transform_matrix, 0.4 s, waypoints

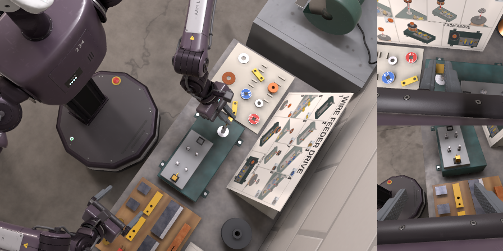R 446 -243 202, 5 72 -69, 100 -7 0, 110. L 563 152 196, 64 1 -77, 1 -100 0, 13. Base. Camera 633 -167 1401, -13 18 -97, 82 57 0
right matrix: 0.046 0.998 0.052 0.446 0.692 -0.070 0.718 -0.243 0.720 0.003 -0.694 0.202; gripper: 0.110
left matrix: 0.766 0.011 0.643 0.563 0.007 -1.000 0.009 0.152 0.643 -0.003 -0.766 0.196; gripper: 0.013
base: 0.000 0.000 0.000

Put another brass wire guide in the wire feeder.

right matrix: 0.046 0.998 0.052 0.446 0.693 -0.070 0.718 -0.244 0.720 0.003 -0.694 0.202
left matrix: 0.767 0.007 0.642 0.525 0.003 -1.000 0.007 0.082 0.642 -0.004 -0.767 0.144; gripper: 0.000
